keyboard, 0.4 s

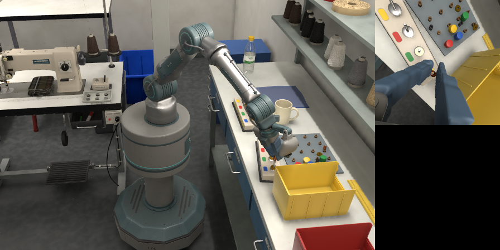R 344 923 1154, 38 92 12, 64 -18 -75, 11. Camera 1025, 0 56 83, 100 0 0

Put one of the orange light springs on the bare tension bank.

> d2 f8 w1 x2
